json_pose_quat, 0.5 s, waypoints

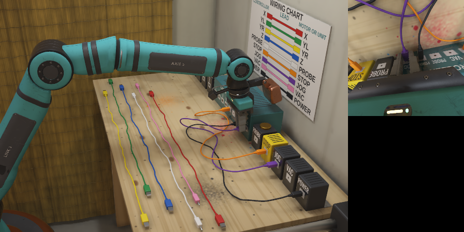R 943 20 890, 13 1 -99, -10 99 0, 16. Camera 518 -1137 1587, 15 87 -48, 99 -17 0
{"arm": {"position": [0.943, 0.020, 0.890], "rotation": [0.067, -0.051, 0.996, 0.001], "gripper": 0.016}}

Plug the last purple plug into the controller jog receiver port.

{"arm": {"position": [0.945, 0.020, 0.889], "rotation": [0.073, -0.052, 0.996, 0.002], "gripper": 0.000}}
